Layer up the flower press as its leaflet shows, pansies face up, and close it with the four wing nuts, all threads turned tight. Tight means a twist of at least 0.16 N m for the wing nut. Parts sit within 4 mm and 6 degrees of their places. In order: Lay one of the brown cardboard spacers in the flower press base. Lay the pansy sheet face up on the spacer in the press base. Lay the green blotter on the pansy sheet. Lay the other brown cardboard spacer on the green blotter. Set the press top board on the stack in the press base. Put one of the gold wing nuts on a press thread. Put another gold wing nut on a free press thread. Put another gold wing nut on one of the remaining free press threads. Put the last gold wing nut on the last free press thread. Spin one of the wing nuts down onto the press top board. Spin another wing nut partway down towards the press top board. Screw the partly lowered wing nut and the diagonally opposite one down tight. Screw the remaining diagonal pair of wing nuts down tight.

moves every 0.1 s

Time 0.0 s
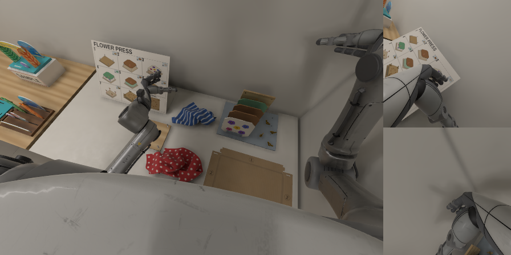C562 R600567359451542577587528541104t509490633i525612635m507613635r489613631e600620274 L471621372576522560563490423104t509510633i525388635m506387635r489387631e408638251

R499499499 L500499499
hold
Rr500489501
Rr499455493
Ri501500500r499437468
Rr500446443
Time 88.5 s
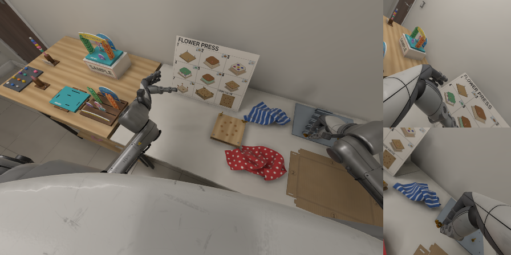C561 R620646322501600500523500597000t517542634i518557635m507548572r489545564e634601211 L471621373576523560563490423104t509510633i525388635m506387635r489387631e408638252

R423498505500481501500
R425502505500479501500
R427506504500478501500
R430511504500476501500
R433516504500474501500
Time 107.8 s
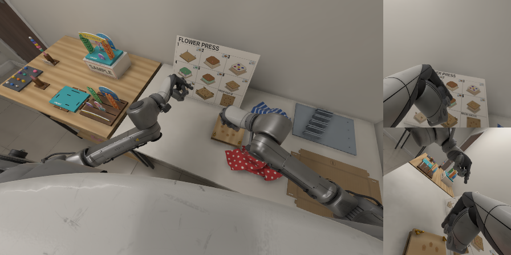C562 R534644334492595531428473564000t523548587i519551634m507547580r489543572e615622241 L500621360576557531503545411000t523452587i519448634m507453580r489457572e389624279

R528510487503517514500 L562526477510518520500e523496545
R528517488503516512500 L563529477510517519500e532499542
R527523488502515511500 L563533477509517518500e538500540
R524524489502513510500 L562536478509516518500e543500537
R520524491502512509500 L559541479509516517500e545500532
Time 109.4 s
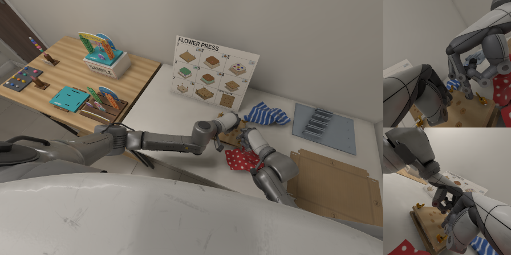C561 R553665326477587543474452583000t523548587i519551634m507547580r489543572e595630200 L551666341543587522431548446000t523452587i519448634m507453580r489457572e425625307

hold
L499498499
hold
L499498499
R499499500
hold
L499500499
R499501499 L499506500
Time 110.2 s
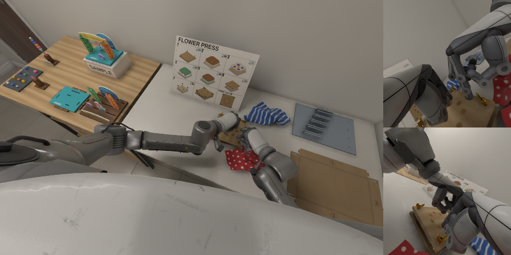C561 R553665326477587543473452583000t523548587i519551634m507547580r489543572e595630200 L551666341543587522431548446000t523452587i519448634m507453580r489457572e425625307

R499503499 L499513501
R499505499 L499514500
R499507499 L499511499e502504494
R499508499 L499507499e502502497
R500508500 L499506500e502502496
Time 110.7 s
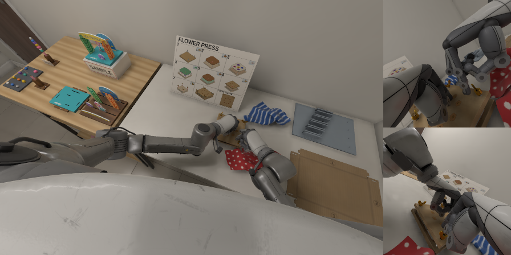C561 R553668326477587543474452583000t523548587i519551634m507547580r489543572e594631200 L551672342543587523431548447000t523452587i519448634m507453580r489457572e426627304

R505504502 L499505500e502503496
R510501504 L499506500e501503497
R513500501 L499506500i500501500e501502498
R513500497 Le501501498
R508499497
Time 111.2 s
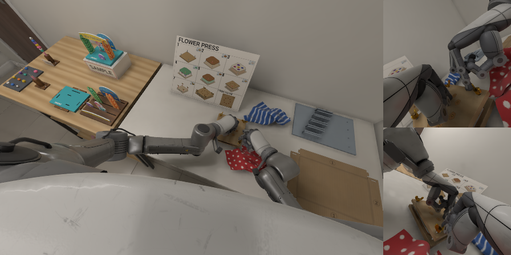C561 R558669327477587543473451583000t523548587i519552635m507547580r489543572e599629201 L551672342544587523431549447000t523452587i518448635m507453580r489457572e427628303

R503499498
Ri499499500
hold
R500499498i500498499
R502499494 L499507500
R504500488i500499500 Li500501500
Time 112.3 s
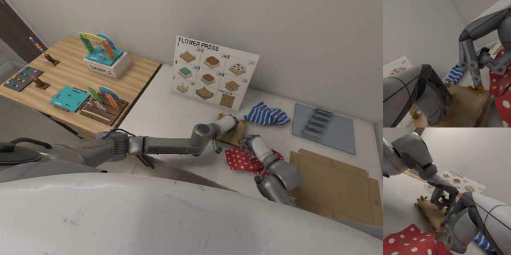C561 R558670320477587543474452583000t523548587i517558636m507547580r489543572e597628195 L551672342544587523431549447000t523452587i518447635m507453580r489457572e427628303

R483500503i501491497
R483500508i501491497 Li500503499
R485501512i501491497
R491502514i501493498
R497503515i500499499
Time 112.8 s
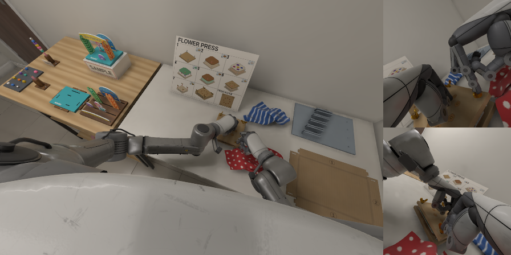C561 R553669325477587544474451583000t522547587i520543631m507547580r489543572e593631199 L551672343544587523431549447000t523452587i519449634m507453580r489457572e426628303

R503503513
R509503509i499503502
R514503503i498507504 Li500502499
R515501496i499504502
R511499490i499504501
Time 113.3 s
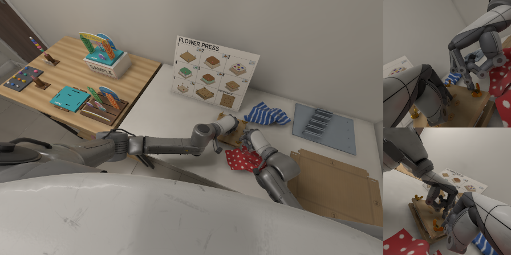C561 R558670328477587543473452583000t522548587i519547633m507547580r489543572e600629202 L551672342544587523431549447000t523452587i519449634m507453580r489457572e427628303

R506499486i499503501
R499500484 Li500501500
R494500486i500502501
R488500489i500502501
R484500494 Li499500500
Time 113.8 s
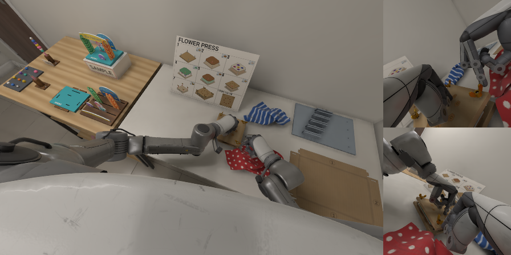C561 R558670320477587543474452583000t522548587i519548633m507547580r489543572e598627195 L551672342544587523431549447000t522452587i519449634m507453580r489457572e426628303

R482500500i499505502 Li499500500
R483500507i499505502 Li500501500
R488500513i499506502 Li500501500
R493500516
R500500516i499507502
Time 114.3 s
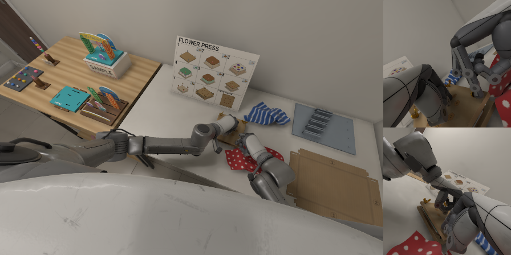C561 R552670323477587543473452583000t523548587i519547633m507547580r489543572e593631198 L551672342544587523431549447000t523452587i518448635m507453580r489457572e427628303

R505500516i498509503
R511500512i499507502
R515500507i499506502
R516500500
R514499494i499500500
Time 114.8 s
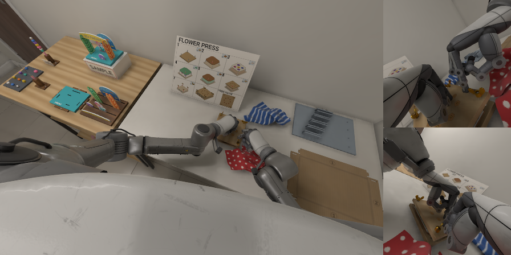C561 R557670328477587543473452583000t523548587i518556636m507547580r489543572e598630202 L551672342544587523431549447000t523452587i519449634m507453580r489457572e427628303

R510499489i500496499
R505500485i501495499
R499500485
R493500486
R488500490
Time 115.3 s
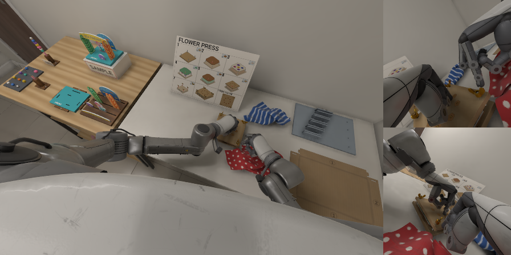C561 R559670321477587543474452583000t523548587i519551634m507547580r489543572e599627196 L551672342544587523431549447000t523452587i519449634m507453580r489457572e427628303

R486500495 Li500499500
R485500501
R486500507
R489500512 Li500499500
R494500515i499503501
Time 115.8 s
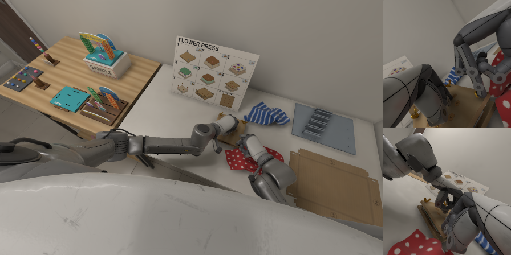C561 R552670322477587543473452583000t522547587i519547633m507547580r489543572e593630197 L551672342544587523431549447000t522452587i519449634m507453580r489457572e427628303

R500500516
R507500516i499508503
R513501512i499505502 Li500499500
R516500506i499506502 Li499498500
R516500498 Li499497500
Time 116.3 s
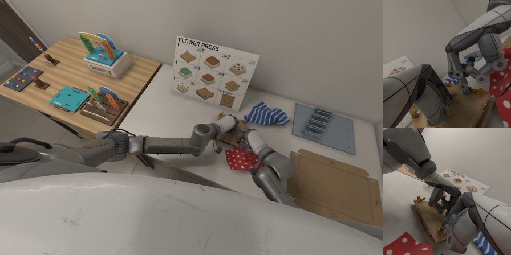C561 R555670328477587543473452583000t523548587i518553635m507547580r489543572e597630202 L551672342544587523431549447000t522452587i519449634m507453580r489457572e427628303

R514499493
R509499488i500498499 Li499496501
R504500485i500497499 Li499496501
R498500485 Li499495501
R493500487i500499500 Li499495501
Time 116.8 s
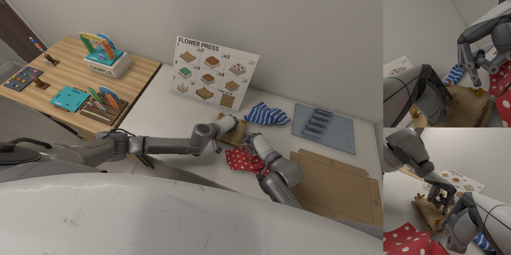C561 R560670323477587543473451583000t523548587i518553635m507547580r489543572e600627197 L551672342544587523431549447000t522452587i518448635m507453580r489457572e427628303

R488500491 Li499494501
R485500496
R484500502 Li499494501
R486500508 Li499494501
R490500513 Li499493501
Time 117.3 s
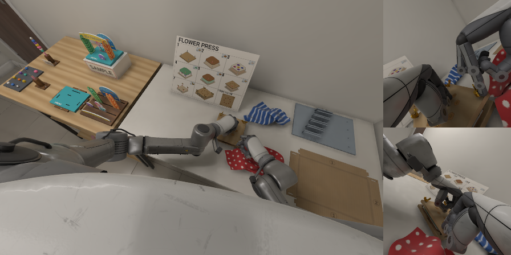C561 R553670321477587543473452583000t523548587i519550634m507547580r489543572e594630196 L551672342544587523431549447000t522452587i518447635m507453580r489457572e427628303

R496500515
R502500515i499505502
R507500514i499506502 Li499493501
R507500509i499506502
Ri499505502
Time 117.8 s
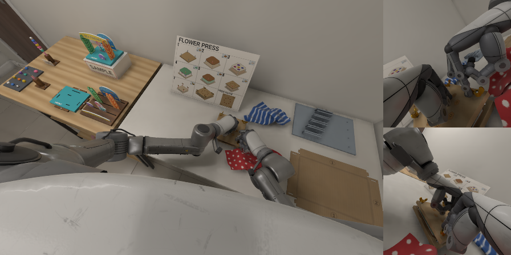C561 R553670327477587543473452583000t523548587i519551634m507547580r489543572e595631202 L551672342544587523431549447000t523452587i518447635m507453580r489457572e427628303

hold
hold
Ri500502500 Li499493501
Ri500498500 Li498492501
R501501500i500497499
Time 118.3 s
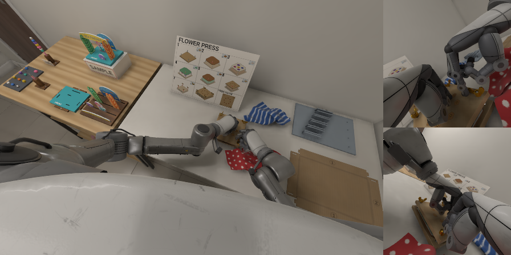C561 R554670328477587543473452583000t523548587i518555635m507547580r489543572e595631202 L551672342544587523431549447000t523452587i518446635m507453580r489457572e427628303

Ri500498500
R501501500i500497499 Li498491502
hold
hold
R499499498i501494498
R498499497
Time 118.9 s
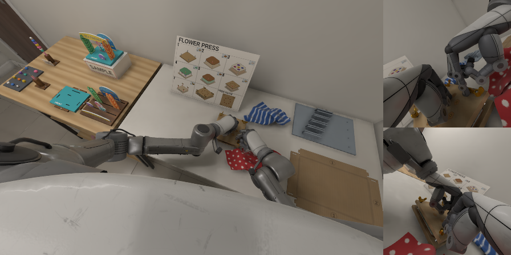C561 R554670328477587543473452583000t523548587i518554635m507547580r489543572e595631202 L551672342544587523431549447000t523452587i518445635m507453580r489457572e427628303

R503499498i501494498
R509499499
R512499497 Li499493501
R512499494 Li499494501
R509500490
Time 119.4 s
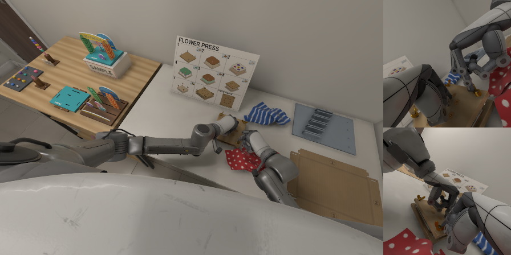C561 R557670326477587543473452583000t523548587i519551634m507547580r489543572e598629200 L551672342544587523431549447000t523452587i518445635m507453580r489457572e427628303

R504500487
R498500487
R494500488
R490500492
R486499496
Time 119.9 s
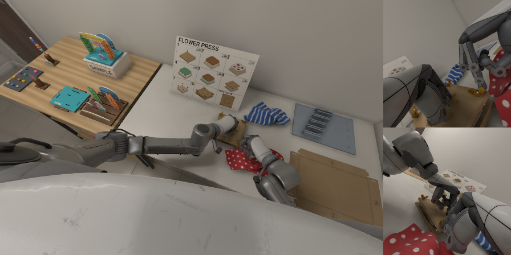C561 R556670321477587543474452583000t523548587i519550634m507547580r489543572e596628195 L551672342544587523431549447000t523452587i518446635m507453580r489457572e427628303

R486499501 Li499494501
R487499506
R491500510
R496500513i500502501
R501500513i499503501
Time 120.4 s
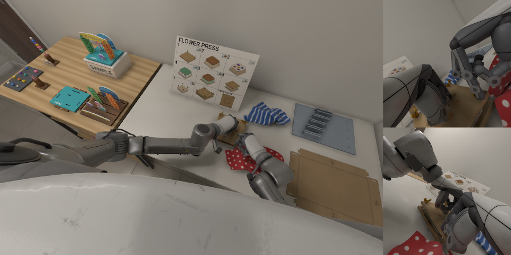C561 R552670324477587543473452583000t523548587i520544631m507547580r489543572e593631198 L551672342544587523431549447000t523452587i518445635m507453580r489457572e427628303

R506500512i499505502
R510500509i499505502
R513500505i499505502
R515500499 Li499495501
R514500494i500503501
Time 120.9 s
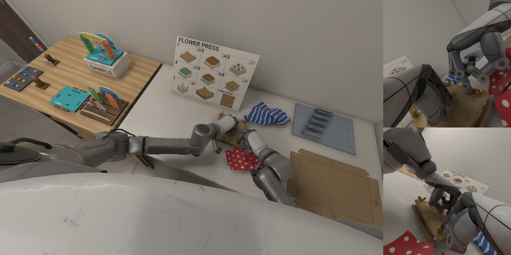C561 R556670327477587543473452583000t523548587i519551634m507547580r489543572e597630201 L551672342544587523431549447000t523452587i518445635m507453580r489457572e427628303

R509500490i500502500
R505500487 Li499495501
R499500487i500497499
R495500489i501494498
R495500493i501491497
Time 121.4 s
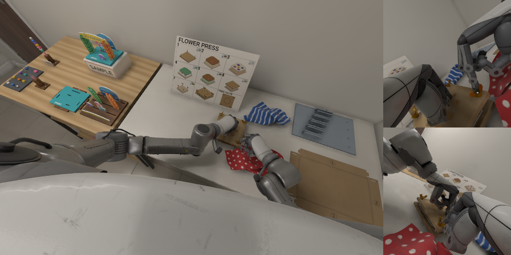C561 R558670322477587543473452583000t523548587i518558636m507547580r489543572e598628196 L551672342544587523431549447000t523452587i518446635m507453580r489457572e427628303

Ri502490496
Ri502490496
Ri502490496
Ri502490496
Ri502489496
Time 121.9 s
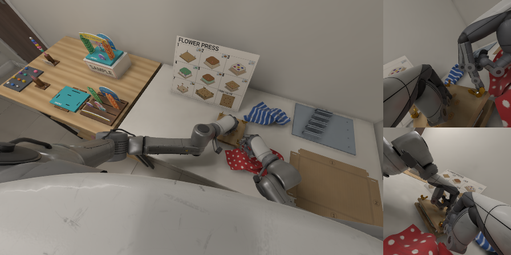C561 R557670321477587544474451583000t523548587i519552634m507547580r489543572e597628196 L551672342544587523431549447000t523452587i518446635m507453580r489457572e427628303

Ri502489496
Ri501492497
Ri501491496
R500499500i499503502
R501497501i498508503
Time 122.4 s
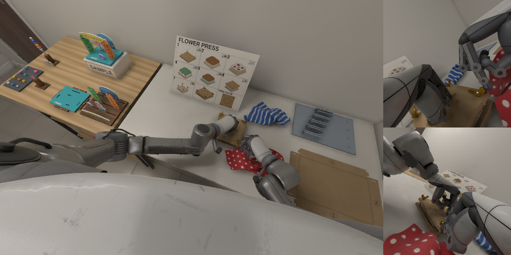C561 R557671321477587543473452583000t523548587i521543631m507547580r489543572e597628196 L551672342544587523431549447000t523452587i518446635m507453580r489457572e427628303

R502494501i499508503
R502490502i499506502
R503486506i500500501
R504485512
R508490526i499500500
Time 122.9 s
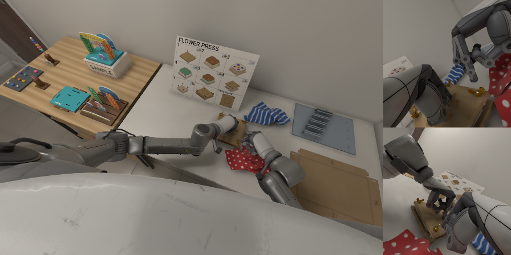C561 R558666323477587543473452583000t523548587i519551634m507547580r489543572e600627198 L551672342544587523431549447000t523452587i518445635m507453580r489457572e427628303

R512497539
R514500546i500502501
R514501547
R514501544 Li499495501
R513500540
